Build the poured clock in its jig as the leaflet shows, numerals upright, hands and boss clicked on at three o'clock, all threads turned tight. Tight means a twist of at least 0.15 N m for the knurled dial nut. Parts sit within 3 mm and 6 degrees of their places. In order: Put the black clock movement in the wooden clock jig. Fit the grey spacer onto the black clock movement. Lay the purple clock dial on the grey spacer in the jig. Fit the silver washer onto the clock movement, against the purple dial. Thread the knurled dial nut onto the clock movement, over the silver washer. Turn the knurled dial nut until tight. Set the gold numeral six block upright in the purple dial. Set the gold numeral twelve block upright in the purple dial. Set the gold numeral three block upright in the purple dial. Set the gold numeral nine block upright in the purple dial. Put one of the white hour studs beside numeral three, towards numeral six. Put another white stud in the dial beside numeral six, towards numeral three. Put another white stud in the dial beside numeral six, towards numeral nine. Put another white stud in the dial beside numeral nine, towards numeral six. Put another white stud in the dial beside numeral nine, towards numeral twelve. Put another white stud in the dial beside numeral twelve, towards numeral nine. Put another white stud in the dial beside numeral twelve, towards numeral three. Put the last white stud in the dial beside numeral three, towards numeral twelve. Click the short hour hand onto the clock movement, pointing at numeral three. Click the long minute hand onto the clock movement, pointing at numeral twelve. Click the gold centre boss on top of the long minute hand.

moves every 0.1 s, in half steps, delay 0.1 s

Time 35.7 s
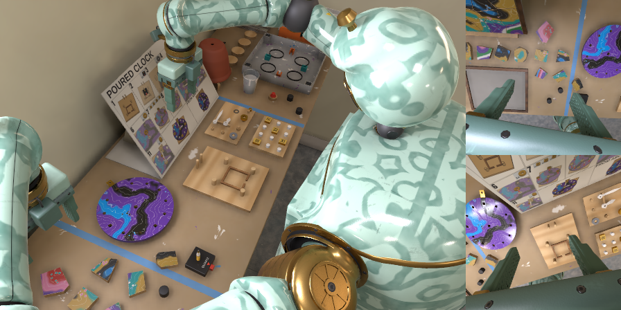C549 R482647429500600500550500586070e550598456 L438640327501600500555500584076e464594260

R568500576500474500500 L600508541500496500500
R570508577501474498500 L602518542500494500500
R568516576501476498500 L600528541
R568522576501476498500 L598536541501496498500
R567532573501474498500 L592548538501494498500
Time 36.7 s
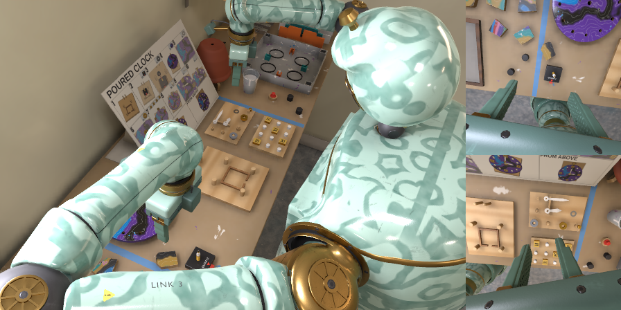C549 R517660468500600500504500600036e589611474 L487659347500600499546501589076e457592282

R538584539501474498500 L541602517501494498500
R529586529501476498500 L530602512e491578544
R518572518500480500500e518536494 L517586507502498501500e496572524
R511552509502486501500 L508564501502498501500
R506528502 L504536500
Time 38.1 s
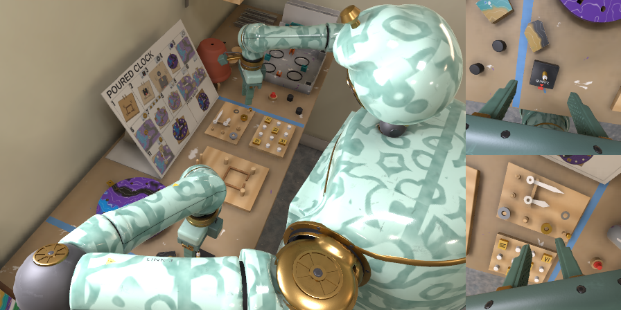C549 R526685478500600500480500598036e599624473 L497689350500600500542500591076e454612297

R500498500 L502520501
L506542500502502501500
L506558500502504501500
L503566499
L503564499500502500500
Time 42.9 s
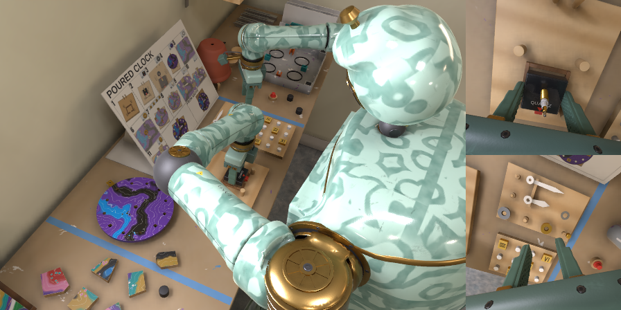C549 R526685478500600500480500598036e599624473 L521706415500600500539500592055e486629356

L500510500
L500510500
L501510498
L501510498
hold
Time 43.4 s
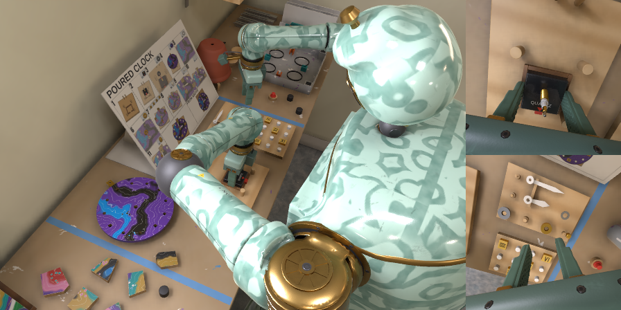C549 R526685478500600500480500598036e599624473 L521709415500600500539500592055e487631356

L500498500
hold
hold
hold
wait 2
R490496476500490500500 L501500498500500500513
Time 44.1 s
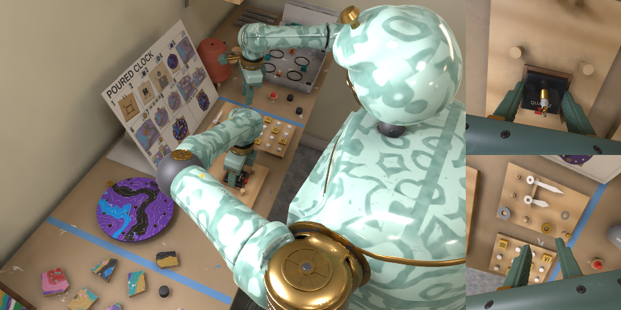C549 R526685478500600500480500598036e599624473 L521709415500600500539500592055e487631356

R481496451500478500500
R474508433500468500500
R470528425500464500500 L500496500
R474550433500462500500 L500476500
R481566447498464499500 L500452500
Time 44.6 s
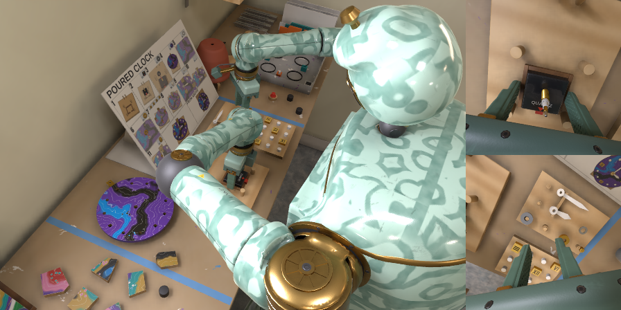C549 R521688465500600501459499591036e593626472 L521709415500600500539500592068e487631356

R490564468497470501500 L500432500
R495552485499480502500 L499426497500502500482
R498528495 L485438489499514502500
R501508498 L469456481501526503500
R501500498500500500500 L454470475501534503500
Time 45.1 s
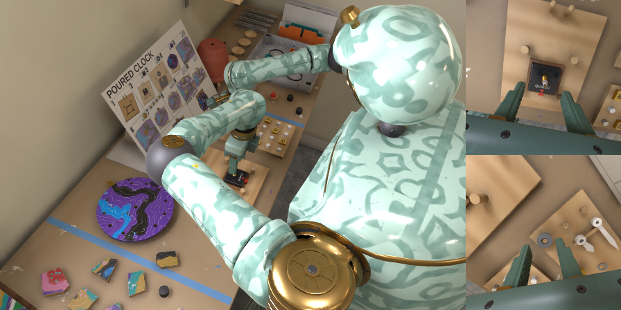C549 R518702458500600500439500580036e588635470 L519693415499600500543500590050e482620355

L446478469500538504500
L442484467502538505500
L441488469503538503500
L442490467503538503500
L442492467503538503500
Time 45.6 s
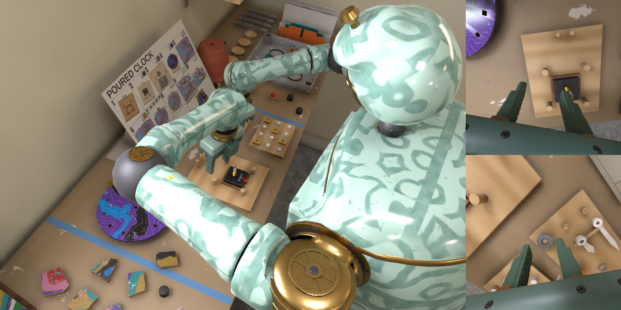C549 R518702458500600500439500580036e588635470 L505687407497600504571499570050e471618343

L442492467503538503500
L440494467503538503500
L442494467503536503500
L442496467503536503500
L442496467503538503500
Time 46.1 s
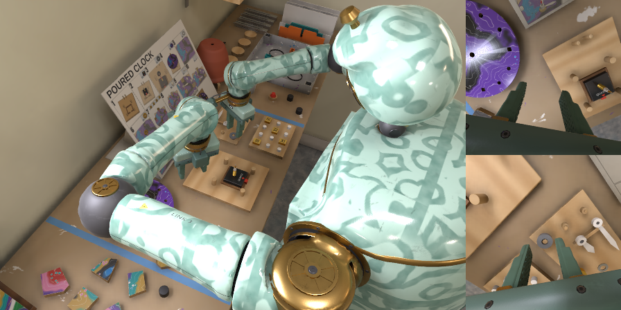C549 R518702457500600500439500580036e589635470 L489685399497600509592499540050e462620328

L442496467504538502500
L440498467504538502500
L442500467504538502500
L442498467504538502500
L442500467504538500500
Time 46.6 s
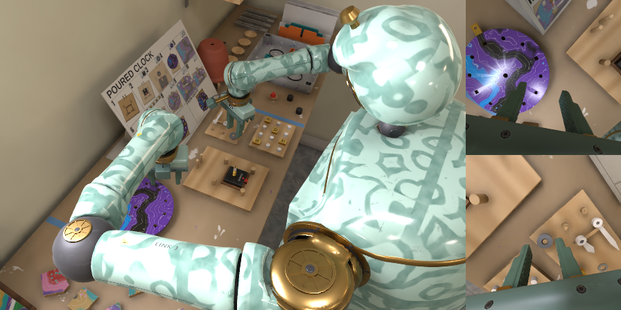C549 R518702457500600500439500580036e589635470 L472684390499599514600500505050e457623312

L440500467504538500500
L440500467504538500500
L442500467504538500500
L442502467503538499500
L444504468503538499500
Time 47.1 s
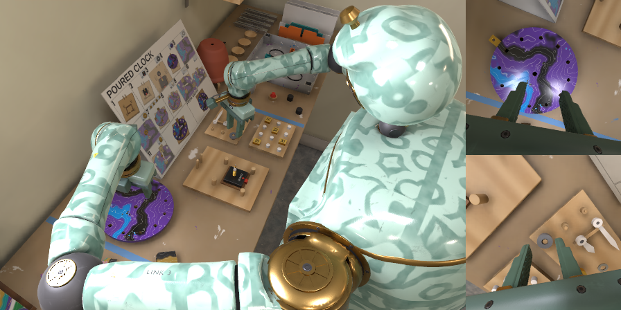C549 R518702457500600500439500580036e589635470 L456685382506598518595500469050e456626300

L442504467504538500500
L443506466504538500500
L442506467503538497500
L444510468503538497500
L448514470503536497500
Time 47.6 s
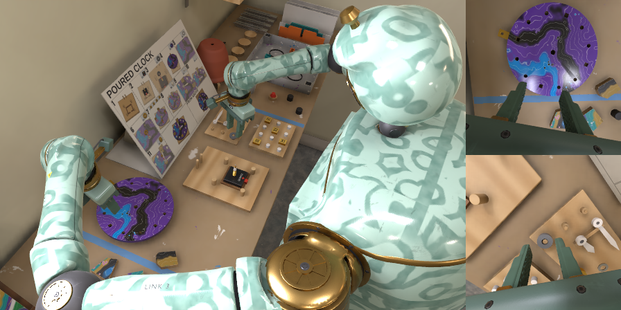C549 R518702457500600500439500580036e589635470 L440686373515597518578500438050e456628295

L456514475503530499500
L468512483502522501500
L485508489500512500500
L497502497500504500500
hold
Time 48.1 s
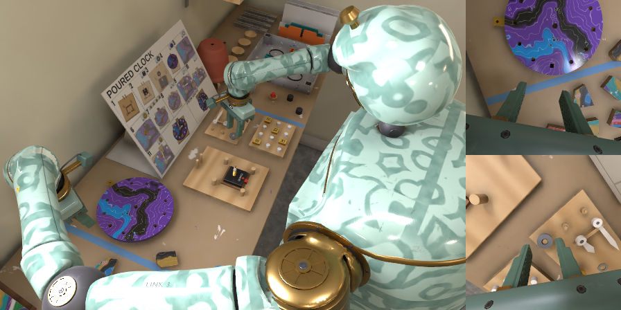C549 R518702457500600500439500580036e589635470 L429690368521597516561500421050e457630298

hold
hold
hold
R499510502
R501522503
R501524503
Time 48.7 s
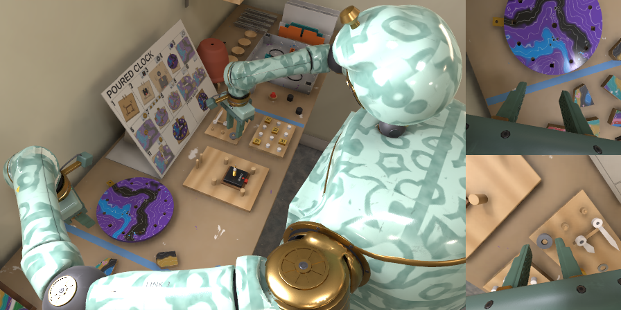C549 R518703458500600500439500580036e588635469 L430690368521597516561500421050e457630298

R500520500
R500512500
hold
hold
R501498498502500501483
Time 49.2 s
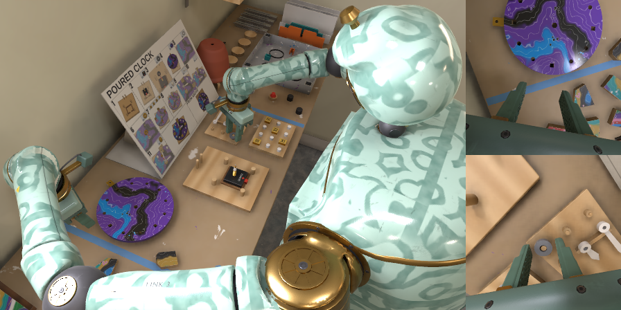C549 R518707458500600500439500580036e588637469 L429690368521597516561500421050e457630298

hold
hold
hold
R502496501
R502484501500500500494
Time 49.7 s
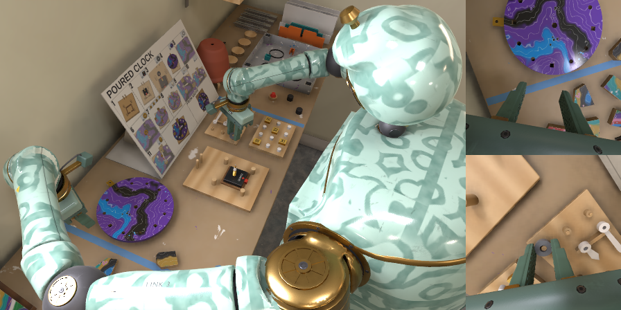C549 R518707458500600501439500580023e588637469 L429690368521597516561500421050e457630298

R500466496
R501446483
R500432463
R500434437498500499500
R500446416
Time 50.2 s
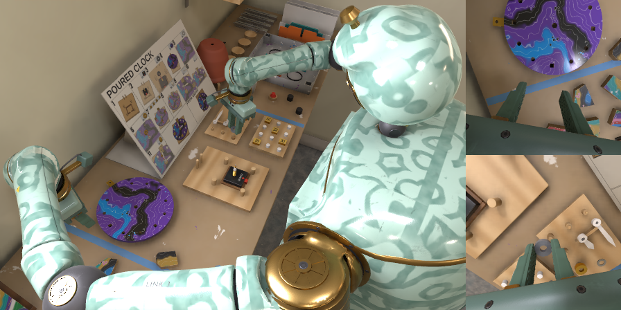C549 R518695453500600501439499580023e588632470 L430690368521597516561500421050e457630298

R502460401
R502476395
R501490392
R502500395
R502510421
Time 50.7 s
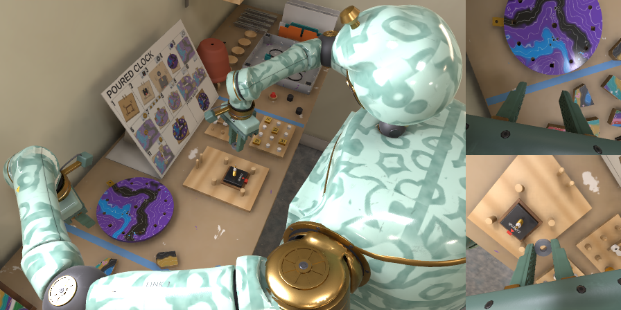C549 R518687425500600501439500580023e578630469 L430690368521597516561500421050e457630298

R502520449
R502516475
R501504492499500502500
hold
hold
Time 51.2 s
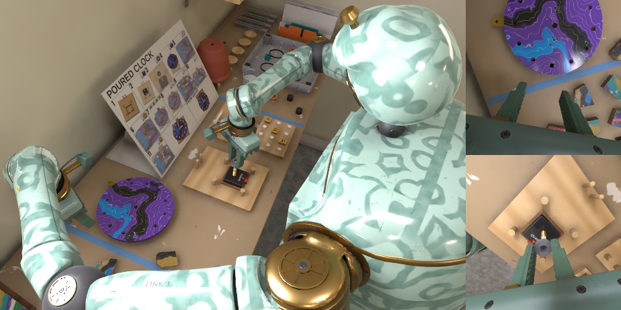C549 R518690416500600500439500579023e571632466 L429690368521597516561500421050e457630298

R500500500
R500504500
R500508500
R502510501
R502510501
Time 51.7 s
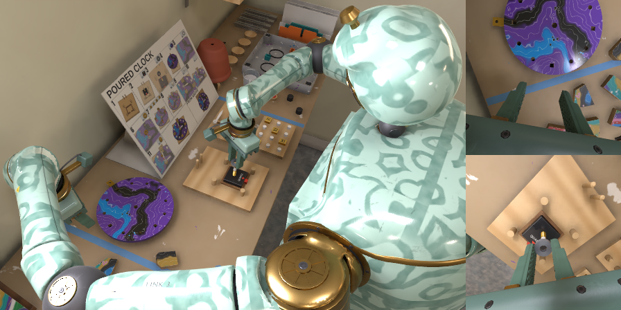C549 R518692416500600500439500579023e571633466 L429690368521597516561500421050e457630298

R502510501
R500510500
R500510500
R501510498
R503510499
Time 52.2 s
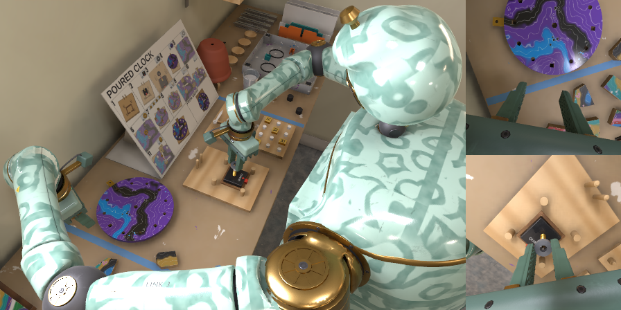C549 R518695416500600500439500579023e571635465 L429690368521597516561500421050e457630298

R503510499
R500510500
R500510500
R501510498
R501510498
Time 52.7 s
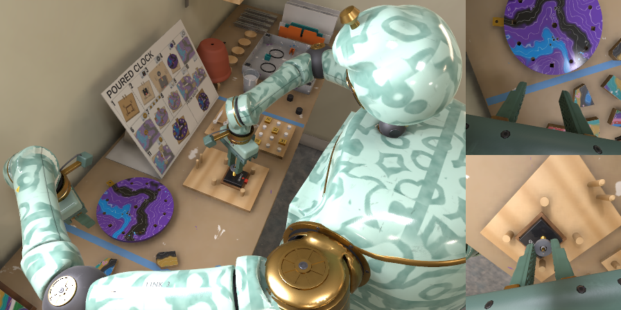C549 R518698416500600500439500580023e572637465 L429690368521597516561500421050e457630298

R500510500
R502510501
R502510501
R500510500
R501510498
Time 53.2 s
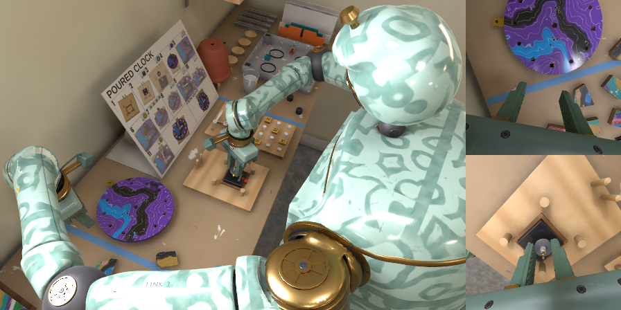C549 R518701416500600500439500579023e572638464 L429690368521597516561500421050e457630298

R501510498
R501510498
R502510501
R502510501
R500508500
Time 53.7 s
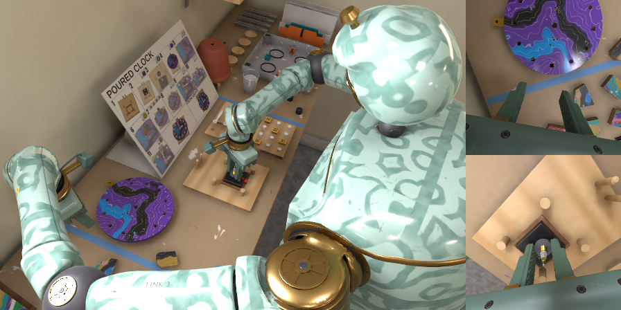C549 R518704416500600500439500580023e573640463 L429690368521597516561500421050e457630298

R500504500
hold
hold
R501500498
R501500498500500500511
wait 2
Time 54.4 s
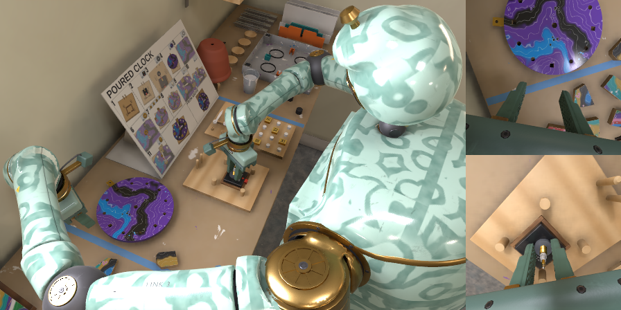C549 R518705416500600500439500580028e573641463 L429690368521597516561500421050e457630298

hold
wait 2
R502480501500500500505 L499520502
R500460500 L499540502
R500444500 L501546503
R494438498500500500511 L501538503
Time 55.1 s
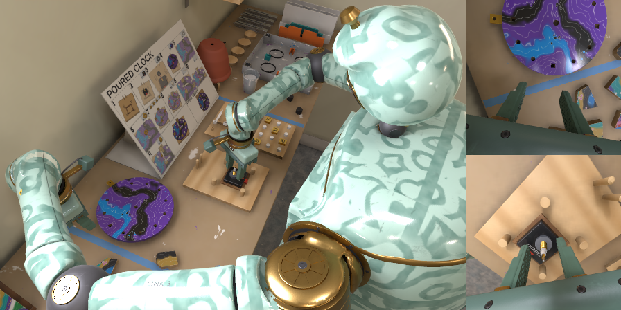C549 R518701416500600500439500579039e572639464 L429694368521597515561500421050e457632299

R472450490497500503500 L500522500
R443470481492500508500
R416488472491500511500
R401496468490500513500
R397506466490500513500
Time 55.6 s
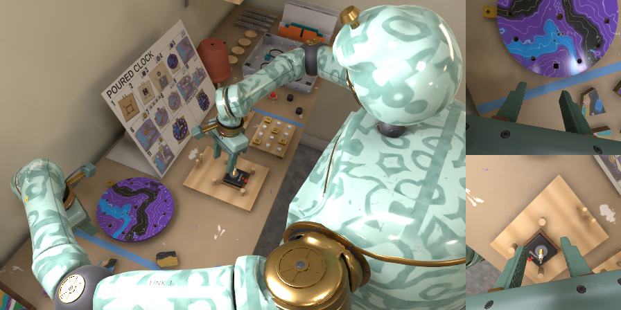C549 R506690413495600496439500579050e564634462 L429700368521597516561500421050e458635300

R398514464489500515500e451534452
R403524467489500515500e459540448
R415534471490500513500
R440536482493500512500
R467532491496500509500
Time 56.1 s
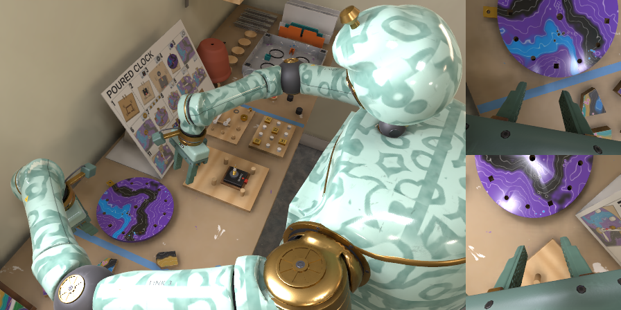C549 R480695404484598486439501579050e551642449 L429700368521597516561500421050e458635300

R488520497
hold
R501500498
hold
hold
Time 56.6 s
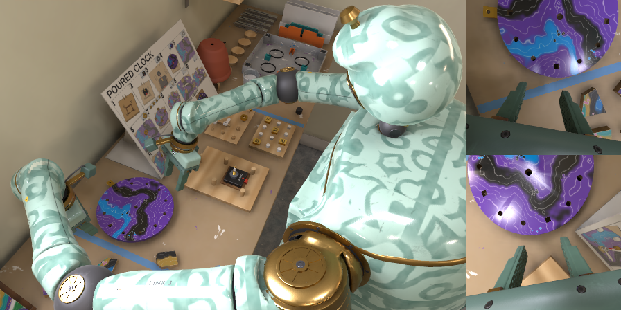C549 R475699403480597484439500579050e550645446 L429700368521597516561500421050e458635300

hold
L502498501
R502500501
L503498499
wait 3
R501514498499500502500 L504514502
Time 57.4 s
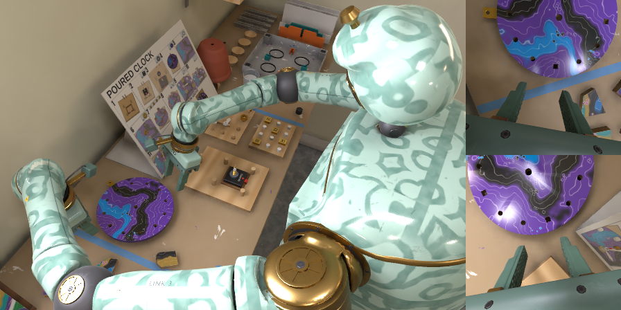C549 R476699403480597484439500579050e550645446 L430699368521597516561500421050e458635300

R499530497 L506532502
R499538497 L509542504
R496538498 L509546504
R497532497 L507538503501500503500
R497524497 L507528503
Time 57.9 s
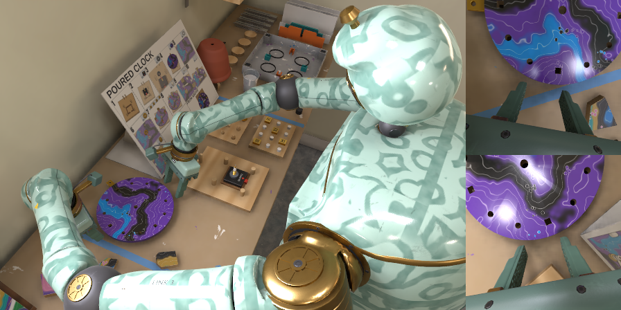C549 R475708402480597484439500579050e551649444 L431709369521597516561500421050e460639302

R494512493 L508514506
R490502492 L510504508
hold
hold
hold
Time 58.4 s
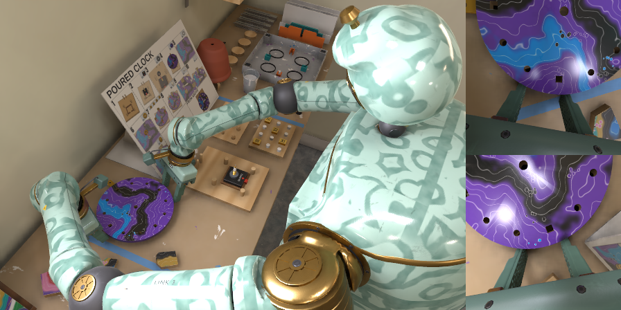C549 R473710401479597484439500579050e550650441 L433712370520597516561501421050e461641303

R496498498 L504498500
R493498495 L509498504
R490498492 L512498507
R489498489 L514498512
R488498488 L516500513
R490498487498502504500
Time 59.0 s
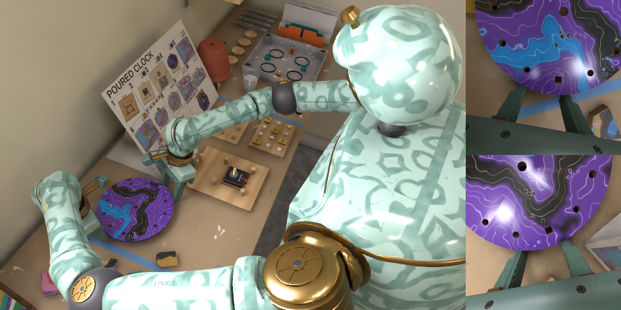C549 R472711401481597485439500579051e549650441 L433712370518597515562501421050e461641302

hold
hold
R490482487 L516482513
R492464488 L518464514
R496444490 L522448515
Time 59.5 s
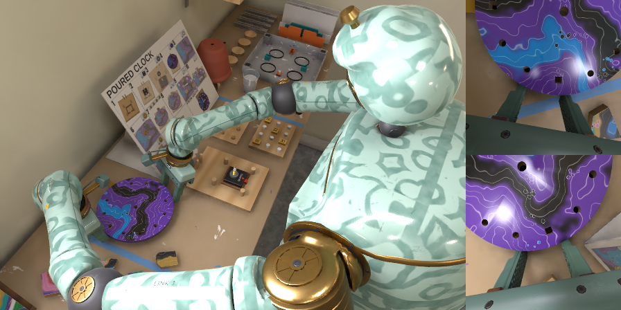C549 R472710401481597485439500579051e548650441 L433711370518597515562501421050e460641302

R502436490 L528442516
R519440497497498503500 L549446518504498495500
R537452505497492503500 L573454522504494495500
R554466510495490502500 L592466523502492494500
R567476510495490502500 L604480526503492493500
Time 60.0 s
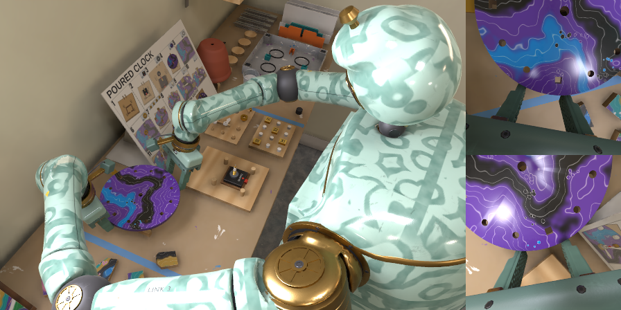C549 R478697403481597486437499577051e551644448 L440698371517597515564501423050e458635296

R570484514497490503500 L607486529505490493500
R569488518497488503500 L607488534505490493500
R566490523495488502500 L605490539505490493500
R565494527495488502500 L603494545505490493500
R563498530495488502500 L600494550504490495500
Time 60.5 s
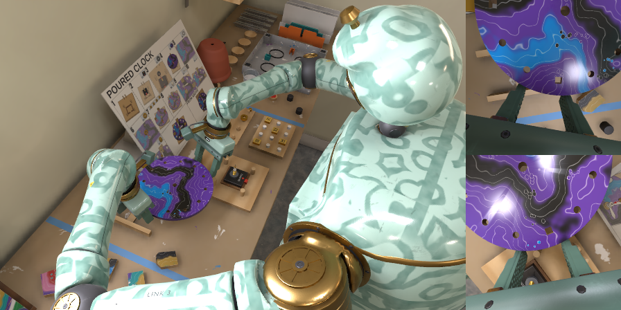C549 R498693411482597483429499571051e568642461 L463694375515597517572501430051e458635294

R562498534495488502500 L599496554504490495500
R557500539495486502500 L596498557505488493500
R556500538496486500500 L595500559507488494500
R562510539496488498500 L596498561507490494500
R561520536497488501500 L594496561505490493500
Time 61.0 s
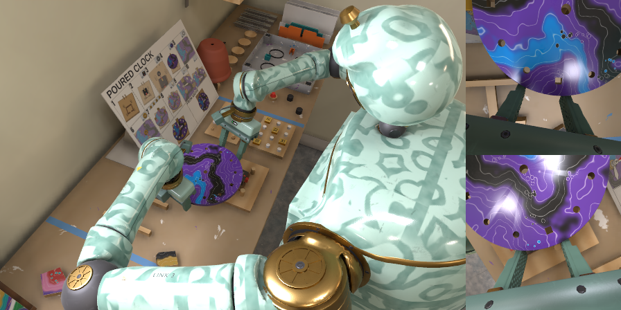C549 R515691425484597481422500562051e589637469 L485695385513597519579501439051e460637305

R549506529496488505500 L583494556504490495500
R540502519495490502500 L572496547506492496500
R529500508495492502500 L557496539507494494500
R518500499495494502500 L543496531507494494500
R506500490 L529494525
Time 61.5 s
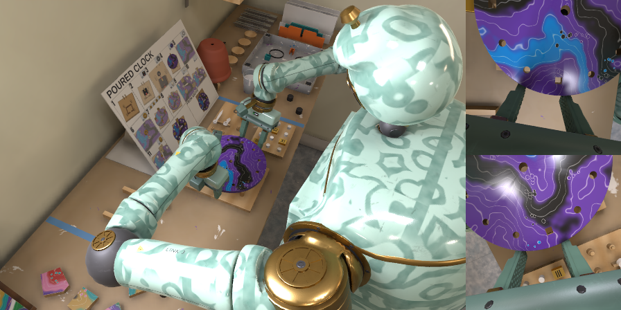C549 R530694437486597480417500556051e606633471 L502696395512597519583501444051e464639319

R498500484495496502500 L518494518
hold
hold
R496508472491496505500 L516496509503496499500
R498518469490494509500 L521500502499494502500
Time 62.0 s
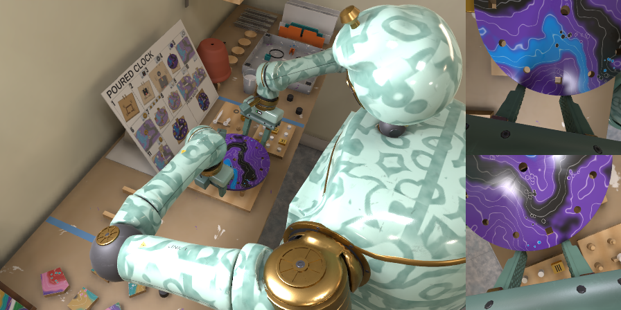C549 R531694439486597480416500555051e608632471 L504696396512597519584501446051e464640321

R497522471491494507500 L519508506
R495522474 L515514511503498499500
R495524476492496503500 L512516514
R494524478 L512518514
R494522478 L512518514
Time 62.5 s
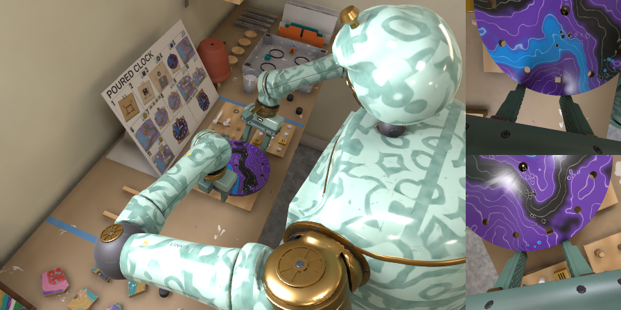C549 R532701438484596477416499554051e609634470 L506700394509598516585501447051e465641322

R494518478 L512516514
R494512478 L509508515
hold
L512496514
hold
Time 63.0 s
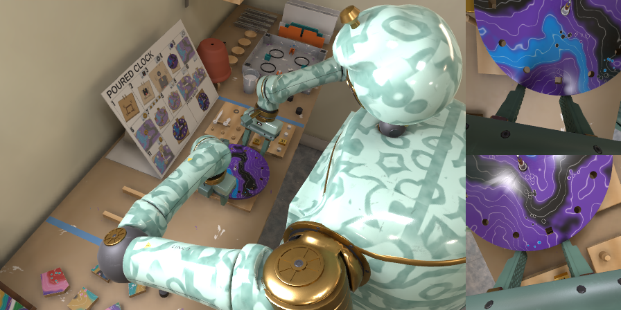C549 R532704438484596477416499554051e609636469 L506704394509598516585501447051e467643322

L510496513
R492504477 L509502515
R494512478 L509508515
R494514478495496502500 L512512514
R494514478 L512510514
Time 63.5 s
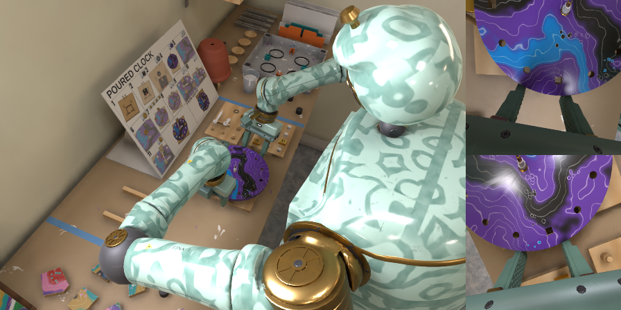C549 R532706438484596477416499554051e609637469 L506706394509598517585501447051e467644322

L510504513
L510498513505498498500
hold
R495502476
R496502479
R501500487 L505496504
R506498496 L500494496
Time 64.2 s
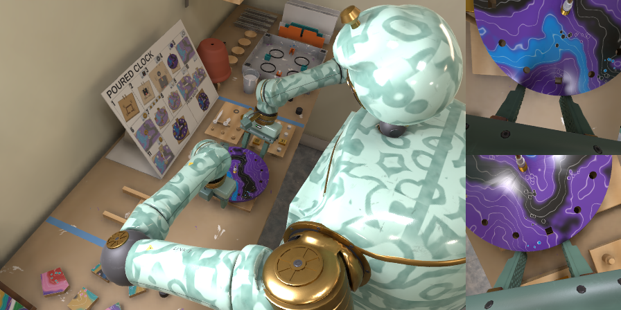C549 R532707438484596478415498553051e609638469 L506707394509598517585501447051e467645321

R505498498 L498496495
hold
hold
hold
hold
hold
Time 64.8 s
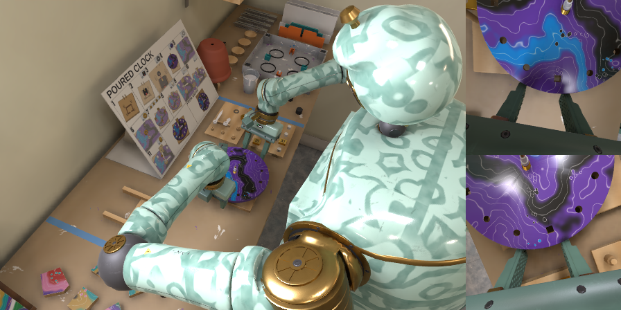C549 R532707437483595475415499552050e610637469 L506707393510598519585501448050e467645319

L499500497
hold
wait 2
R502488501 L500484500
R500474500 L500466500
R500462500 L501454498
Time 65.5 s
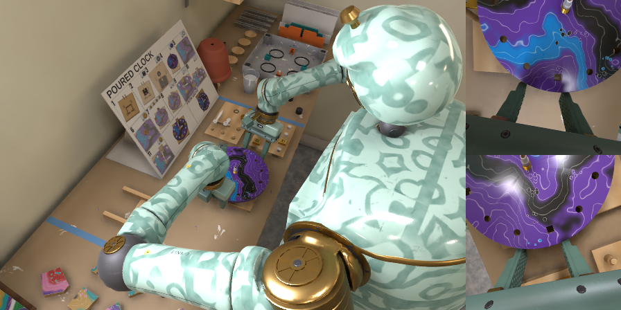C549 R532706438484595475415499552050e610637469 L506706393510598519585501448050e466645319

R498458504500498500479 L501448498500498500500
R492462529505494498500 L498442495497488501500
R486472559509488495500 L494440489496476500500
R482482586511484494500 L486440477495470502500
R480490596513482495500 L479442463492468503500
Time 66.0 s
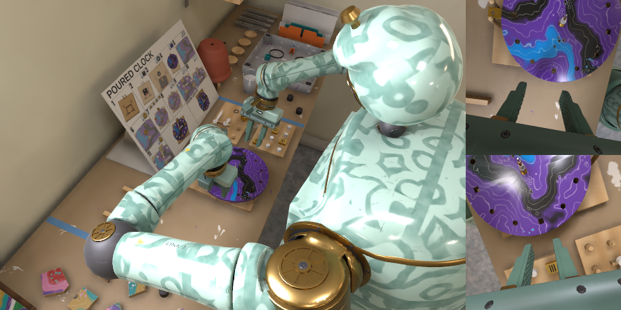C549 R531697444486597478412499548029e609632470 L505691392508598518590501456050e462635320

R478498599515482495500 L474448453493466501500
R478502601515482495500 L470456447491466501500
R478508599515482495500 L465466442491466501500
R478514599517482496500 L464474440491466501500
R479522597517482496500 L464480435492466499500
